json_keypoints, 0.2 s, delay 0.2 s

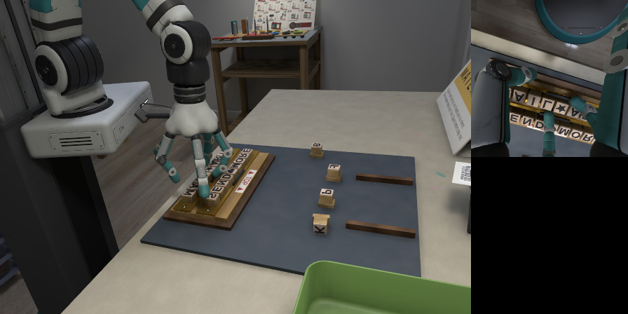R 352 -167 49, -7 -6 -100, 80 59 -9, 67, tips 0 -42 145, 113 -37 129, 26 33 144, -25 33 144, -113 -36 129. Base. Camera 523 -822 408, -12 89 -45, 99 8 -10
{"arm": {"points": [360.7, -160.2, 168.6, 316.9, -192.9, 53.2, 387.0, -141.3, 45.1], "thumb": [0.0, -42.2, 144.9], "index": [112.9, -36.7, 129.2], "middle": [25.8, 32.8, 143.5], "ring": [-24.7, 32.9, 143.6], "little": [-112.9, -36.3, 129.2]}, "base": [0.0, 0.0, 0.000]}

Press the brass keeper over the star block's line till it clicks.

{"arm": {"points": [360.0, -159.8, 160.0, 313.9, -194.0, 45.4, 386.1, -140.9, 35.9], "thumb": [0.0, -42.3, 144.9], "index": [112.8, -36.8, 129.2], "middle": [24.7, 35.5, 145.3], "ring": [-25.0, 34.6, 144.6], "little": [-112.2, -36.3, 129.3]}}
